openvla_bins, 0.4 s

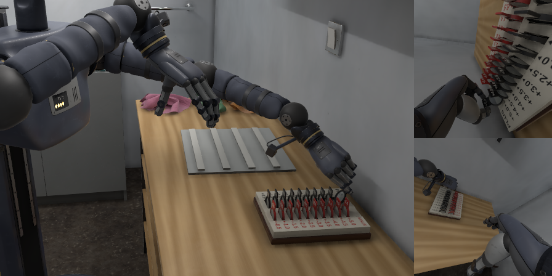R -42 -47 906, -3 92 39, 95 15 -29, 96, tips 15 -12 123, 21 106 124, 4 106 125, -13 107 122, -28 104 102. L 351 124 1140, 65 67 35, -11 -37 92, 9, tips 15 -30 124, 15 -64 125, 7 -44 67, -10 -41 60, -21 -40 54. Base. Camera 627, 3 -92 -39

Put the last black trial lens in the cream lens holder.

128 128 128 128 128 128 255 128 128 128 128 128 128 128 128 128 128 128 128 128 128 128 115 128 126 128 128 128 0 128 129 128 128 126 128 128 128 128 128 128 128 128 128 128 128 128 128
